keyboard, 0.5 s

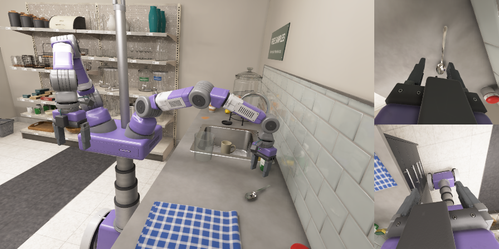R -391 332 667, 0 100 0, -97 0 22, 94. L 348 479 785, -1 100 0, 52 1 -86, 56. Camera 584, 2 34 94, 100 -5 0

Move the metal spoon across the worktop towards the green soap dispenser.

L> d8 f17 s17 q5
